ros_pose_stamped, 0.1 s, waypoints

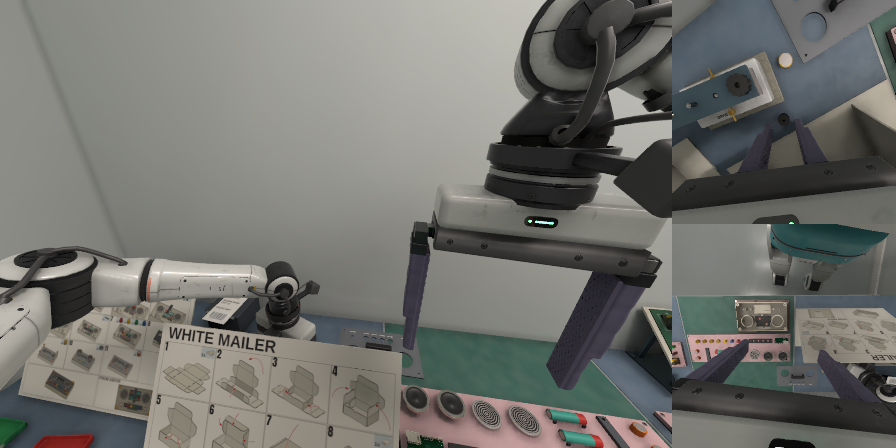R 367 -63 1179, 0 0 -100, 0 100 0, 128. L 481 241 860, 0 0 -100, -25 -97 0, 40. Base. Camera 159 28 1390, 88 28 -38, 30 -95 0
right_pose: {position: {x: 0.3674, y: -0.0631, z: 1.1788}, orientation: {x: 0.001, y: 1.000, z: 0.001, w: 0.000}}
right_gripper: {position: 0.1280}
left_pose: {position: {x: 0.4805, y: 0.2409, z: 0.8602}, orientation: {x: -0.992, y: 0.126, z: 0.002, w: 0.001}}
left_gripper: {position: 0.0401}
base: {forward: 0.0000, left: 0.0000, turn_left: 0.000}

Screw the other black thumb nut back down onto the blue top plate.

right_pose: {position: {x: 0.3677, y: -0.0629, z: 1.1793}, orientation: {x: 0.001, y: 1.000, z: 0.001, w: 0.000}}
left_pose: {position: {x: 0.4805, y: 0.2409, z: 0.8572}, orientation: {x: -0.995, y: 0.102, z: 0.002, w: 0.001}}
base: {forward: -0.0001, left: -0.0001, turn_left: 0.000}
